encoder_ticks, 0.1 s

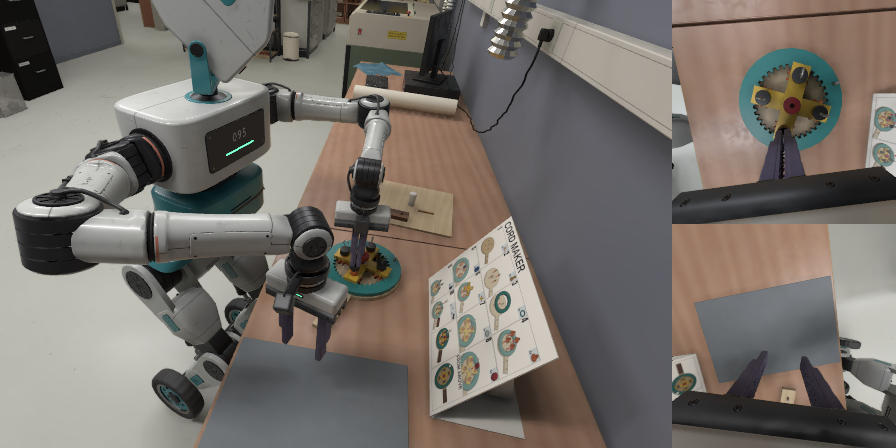R joints 112 48 -113 96 -76 83 135, 484 -262 140, 0 0 -100, -100 1 0, 60. L joints 93 23 -97 96 -88 84 6, 450 62 83, 0 0 -100, 92 39 0, 3. Torso joints 243. Base. Camera 690 -639 730, -32 74 -59, 89 45 8
3321,2592,766,3144,1183,2987,3588,60,3108,2306,947,3140,1050,3005,2113,3,243,0,0,2048

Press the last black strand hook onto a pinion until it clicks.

3321,2592,766,3144,1183,2987,3588,60,3107,2304,946,3137,1049,3004,2112,0,243,0,0,2048
